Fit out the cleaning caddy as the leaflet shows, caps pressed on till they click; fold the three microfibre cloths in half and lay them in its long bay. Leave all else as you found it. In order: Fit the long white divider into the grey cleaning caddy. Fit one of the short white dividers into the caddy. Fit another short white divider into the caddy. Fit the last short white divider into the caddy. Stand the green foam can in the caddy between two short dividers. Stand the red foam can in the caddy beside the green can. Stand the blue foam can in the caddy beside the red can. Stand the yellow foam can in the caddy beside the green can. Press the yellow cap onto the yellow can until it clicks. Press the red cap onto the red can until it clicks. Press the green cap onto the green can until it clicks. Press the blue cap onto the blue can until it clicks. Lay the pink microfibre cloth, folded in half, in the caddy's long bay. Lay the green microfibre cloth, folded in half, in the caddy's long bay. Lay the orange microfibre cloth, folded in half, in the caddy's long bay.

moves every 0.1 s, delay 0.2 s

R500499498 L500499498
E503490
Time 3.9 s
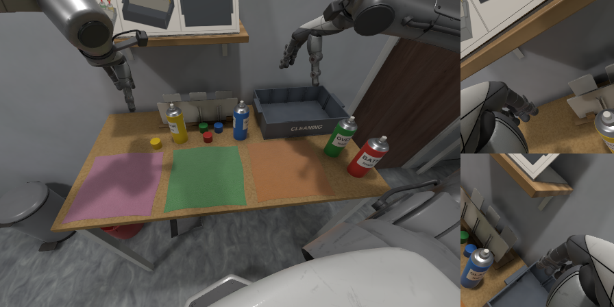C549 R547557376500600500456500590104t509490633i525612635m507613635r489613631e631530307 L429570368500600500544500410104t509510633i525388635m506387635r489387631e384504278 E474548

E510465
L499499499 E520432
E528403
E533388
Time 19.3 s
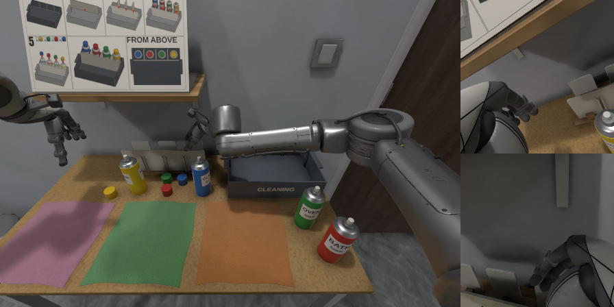C538 R460597389436577499500501600038t514524634i525576636m506579635r489579631e576553330 L393573352500600500533500406104t509510633i525388635m506387635r489387631e353516255 E500538

R497501500t500507499i500496499m500498499r500497500
Rt501515497i499491498m500496499
R501499499t500499500i501500500m501500500
Rt499496501i500503501m500499501
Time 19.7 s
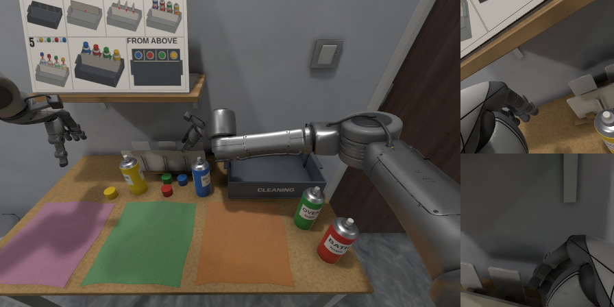C538 R459599390436577500500501600022t516534633i524569634m506575635r489575631e574554330 L393574352500600500533499406104t509510633i525388635m506387635r489387631e353516255 E500538

hold
R500500499
R498502500
R497504500
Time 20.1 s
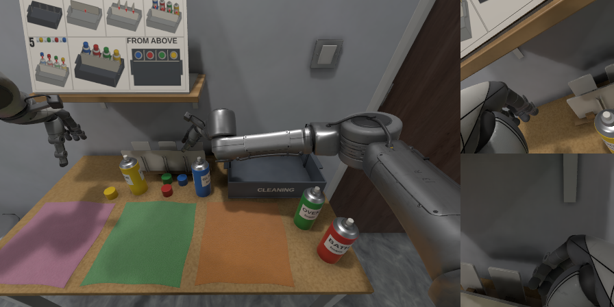C538 R458599390436577500500500600031t515527634i524574636m506575636r489575631e574554330 L393574352500600500533500405104t509510633i525388635m506387635r489387631e352516255 E500538

R497504499
R498503499
R498503499m500499500r500499500
R498504499
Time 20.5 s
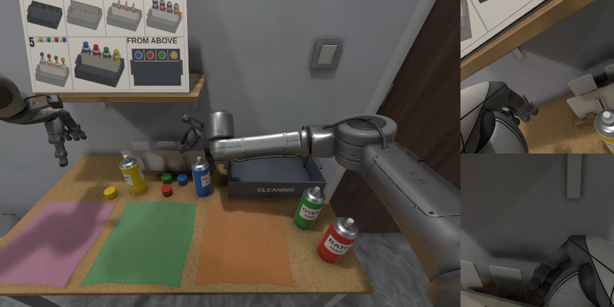C538 R457601390436577500500500600031t515527634i524574636m506575636r489575631e572556330 L393574352500600500533500406104t509510633i525388635m506387635r489387631e353516255 E500538

R498504499
R498504499
R498504499
R498503499t500501500i500499500
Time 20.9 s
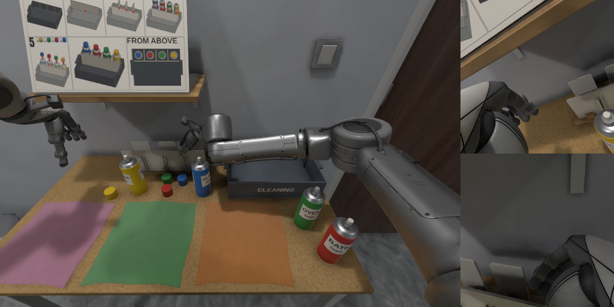C538 R456603390436577500500501600031t515527634i524574636m506574636r489574631e571558330 L393574352500600500533500405104t509510633i525388635m506387635r489387631e353516255 E500538

R498503500
R498504500
R499504500
R499504499m500499500r500499500
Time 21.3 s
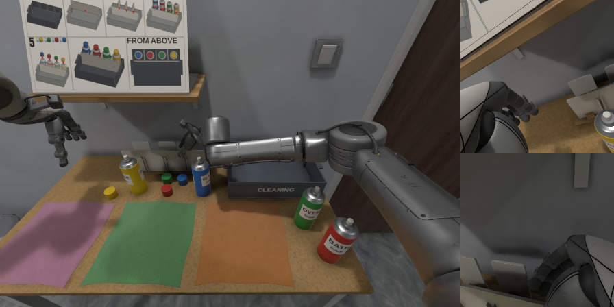C538 R454605391436577500500500600029t515528634i524573636m506574636r489574631e569560330 L393574352500600500533500405104t509510633i525388635m506387635r489387631e353516255 E500538

R498504499
R499504499
R499504499
R499504500
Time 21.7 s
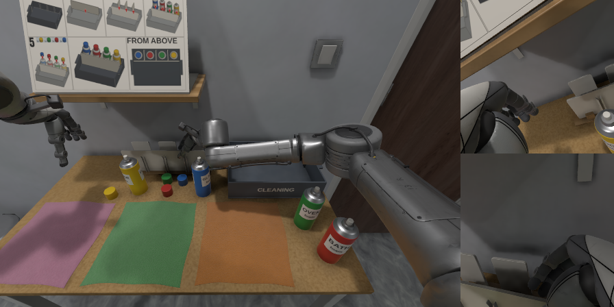C538 R453608391436577500500500600029t515528634i524573636m506573635r489573631e568562330 L393574352500600500533500405104t509510633i525388635m506387635r489387631e353516255 E500538

R500504500
R501503499e498501500
Re499499500
hold
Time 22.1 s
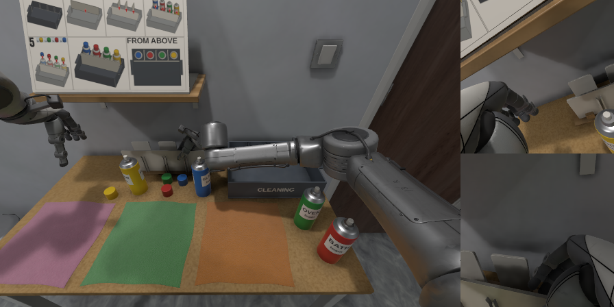C538 R453610391436577500500500600029t515528634i524573636m506573635r489573631e567563330 L393574352500600500533500405104t509510633i525388635m506387635r489387631e353516255 E500538

hold
R501499500t500501500i500499500m500499500r500499500
Rt501504500i500495500m500495500r500496500
Rt501505500i500494500m500495500r500495500
Rt501505500i500494500m500495500r500495500
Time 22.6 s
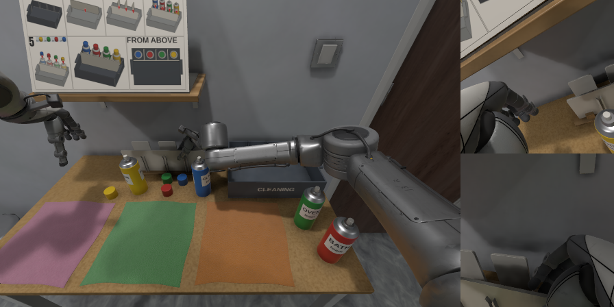C538 R453610391436577500500500600028t515528634i524573636m506572635r489573631e567562330 L393573352500600500533500405104t509510633i525388635m506387635r489387631e353516255 E500538

Rt501504500i500494500m500494500r500495500
Rt501504500i500494500m500495500r500495500
Rt501504500i500494500m500494500r500495500
Rt501504500i500494500m500494500r500495500
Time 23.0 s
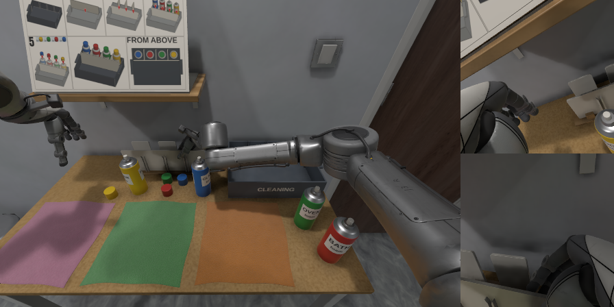C538 R453610391436577500500500600014t516534634i524565636m506565636r489566631e567562330 L393573352500600500533500405104t509510633i525388635m506387635r489387631e353516255 E500538

Rt501504500i500494499m500494499r500495500
Rt501504500i500494499m500494499r500495500
Rt501504500m500496500r500495500
Rt501513495i499493497m500497498r500493500
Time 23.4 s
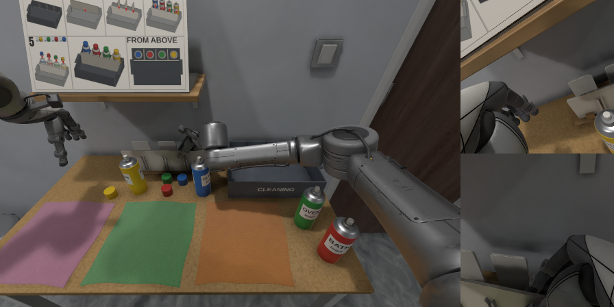C538 R453610391436577500500500600003t517539634i525557635m506558635r489559631e567562330 L393574352500600500533500405104t509510633i525388635m506387635r489387631e353516255 E500538

Rt503526489i497487494m500494496
R500499499t505537481i496481490m499491494r500494497
Rt504535482r500491496
Rt504535482i496480490m499490495
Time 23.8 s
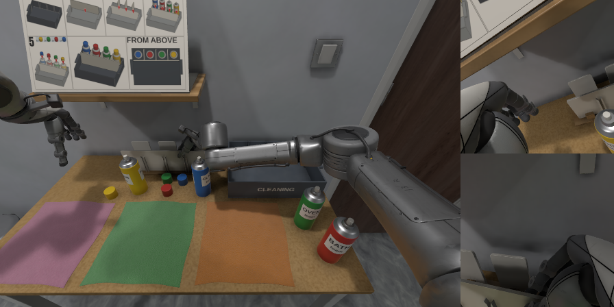C538 R453610391436577500500500600000t517540634i524556635m507557635r489556633e567562330 L393574352500600500533500405104t509510633i525388635m506387635r489387631e353516255 E500538

Rt504534482r500492496
Rt504534482
Rt504535482
Rt504535483
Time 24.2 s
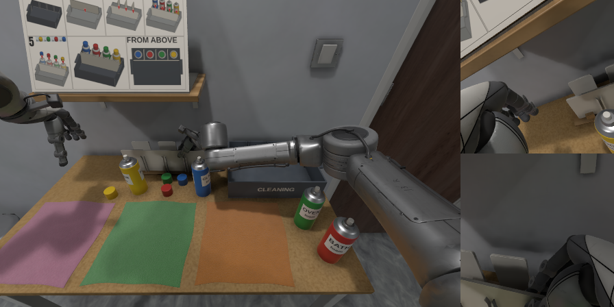C538 R453610391436577500500500600000t517541634i526556635m506556635r488555632e567562330 L393573352500600500533500405104t509510633i525388635m506387635r489387631e353516255 E500538

Rt504535483
Rt504535482
Rt504535482
R501497499t504535482
R501495499t504535483
R502491499t504535483
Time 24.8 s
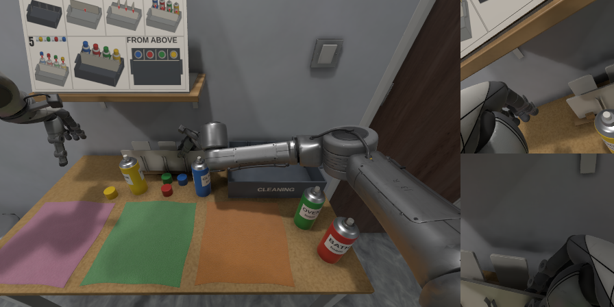C538 R453610391436577500500500600000t517541634i526556635m506556635r488555632e567562330 L393573352500600500533500405104t509510633i525388635m506387635r489387631e353516255 E500538

R502489499t504535483
R501487498t504535482
R501486498t504535482
R501487499t504535482m500492496
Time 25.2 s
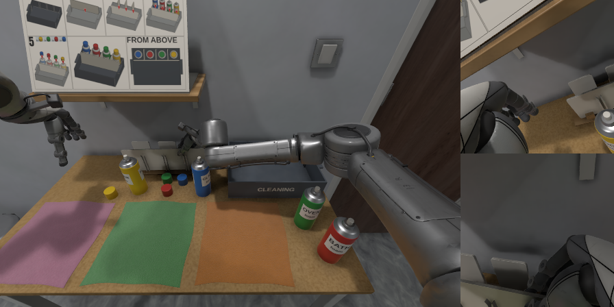C538 R453606391436577500500500600000t517541634i526556635m506556635r488555631e567560331 L393574352500600500533499405104t509510633i525388635m506387635r489387631e353516255 E500538

R502489499t504535482r500494497
R502492499t504535482
R501493499t504535482
Rt504535482i494480490e497496501
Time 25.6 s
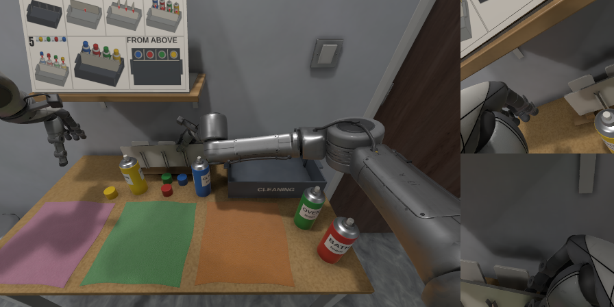C538 R453602391436577500500500600000t517541634i526556635m506556634r488555631e568557331 L393574352500600500533500405104t509510633i525388635m506387635r489387631e353516255 E500538

Rt504535482
Rt504535482
Rt504535482
Rt503535482i495479489
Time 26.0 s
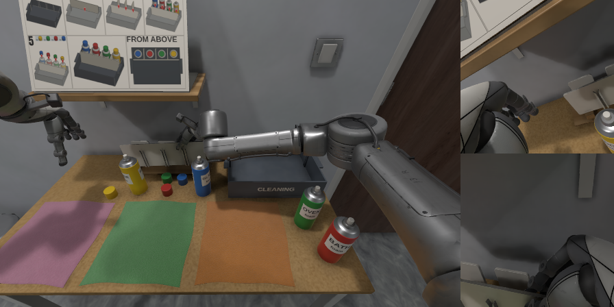C538 R453600391436577500500500600000t517541634i526556635m506556634r488554631e568555331 L393573352500600500533500405104t509510633i525388635m506387635r489387631e353516255 E500538

R503497499500500502500t503535482
R504495498t503535482r501495498
R504494498501500503500t503534482
R504492498501500503500t503534483i497478489r501497499
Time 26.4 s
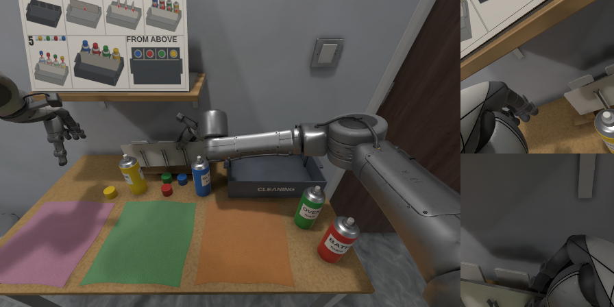C538 R453600391435576500500501600000t517541633i523557635m506555634r488553630e569555331 L393573352500600500533500405104t509510633i525388635m506387635r489387631e353516255 E500538

R505492498500500503500t503534483
R505492498500500504500t503534483
R505493498t503534483r500496498
R504495499500500502500t503534483
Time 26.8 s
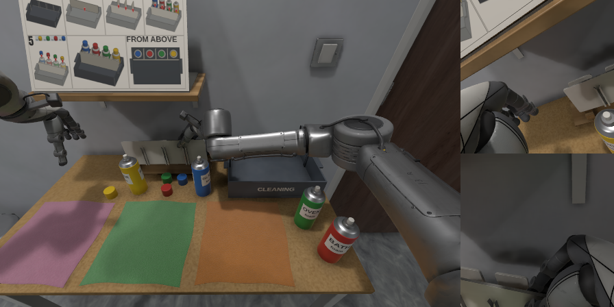C538 R455597391432574500500500600000t517541633i524557635m506556634r489554631e572557330 L393573352500600500533500405104t509510633i525388635m506387635r489387631e353516255 E500538

R502497499t503534483
Rt503534483
Rt503534483
Rt503534483
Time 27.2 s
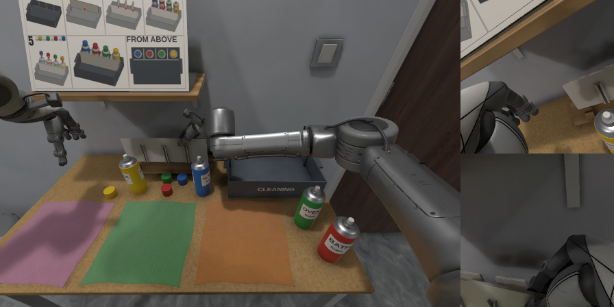C538 R455596391431572500500500600000t517541633i524557635m506555634r489554631e573557330 L393573352500600500533500405104t509510633i525388635m506387635r489387631e353516255 E500538

R502498498500500501500t502534483
R506496495t502534483
R511493491501499501500t502534483
R517490487502499502500t502534483e520498496
R522488485502498502500t502534483
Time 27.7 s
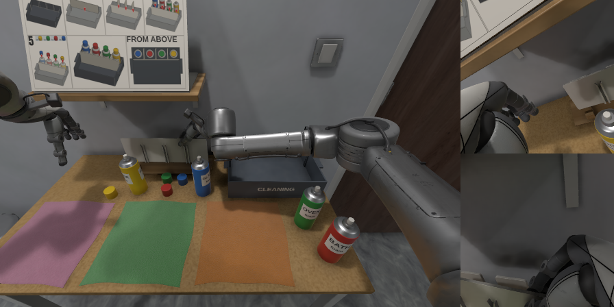C538 R458595389430572500500499600000t517541633i524557635m506555634r489554631e576557329 L393573352500600500533499405104t509510633i525388635m506387635r489387631e353516255 E500538

R526484487502498502500t502534483m500493497
R528481491502498501500t502534483
R530478495t502534483
R530476497501499501500t502534483e527479492 L501498498r500501500
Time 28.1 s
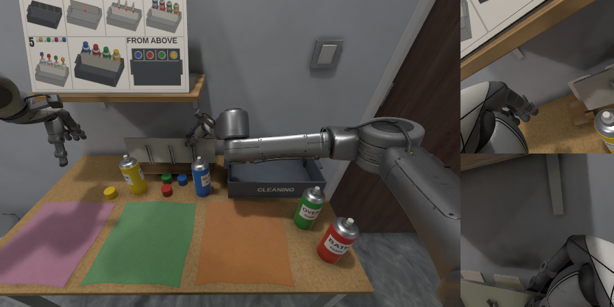C538 R468589384429570502498496600000t517541633i524557635m507556635r489554631e588555326 L393574352500600500533499405104t509510633i525388635m506387635r489387631e352516255 E500538

R530475497501498501500t502534483 L506497495500502501500t500499500i500501500m500501500
R531475496t502534483 L512495492500504502500i500502501m500502500r500502500
R531475496501499500500t502534483r500497498 L517493487500505502500t500496501i500502501
R531475496t502534483 L522492483500507503500i500503500r500502500
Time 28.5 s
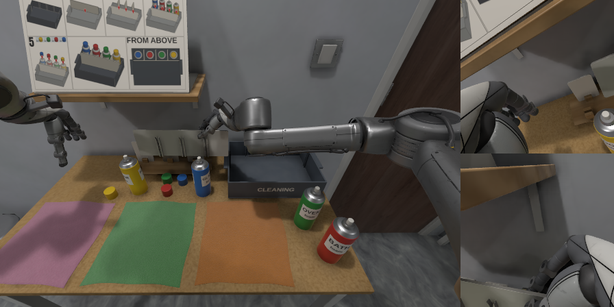C538 R479580383429570501496494600000t517541633i524557635m507556635r489554631e600546321 L394573351500600500531500405104t509509633i525389635m506388635r489388631e352516255 E500538

R530475496t502534483 L526490481499508504500i500501500r500503500
R530476496500499500500t502534483r500497499e520475484 L529489479499509504500t500493501i500502500m500502500r500504500
R529479496500497501500t502534483e519476483 L531489479499510504500t500500499i500495499r500501500
R527483496500494501500t502534483 L530489478499510504500t500498499i500497498m500505500r500503500
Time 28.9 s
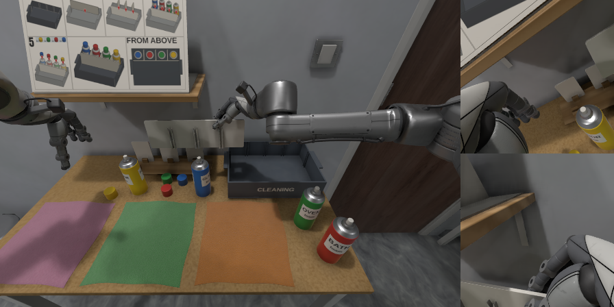C538 R493569381429570502495493600000t517541633i524557635m507556635r489554630e611536315 L405569343494600500519501402096t509505634i524395637m506390635r489391631e353515254 E500538

R524489496500489501500t502534483 L530490479499510504500t500500499m500505500r500503500
R521495496500486502500t502534483r500496498 L530490480499510503500t501497500i500500499m500505500r500505500
R517498496500486503500t502534483 L527492484499509503500i501502498m500504500
R516498498500488502500t502534483 L524492488500509503500t500491501i500496499m500502500
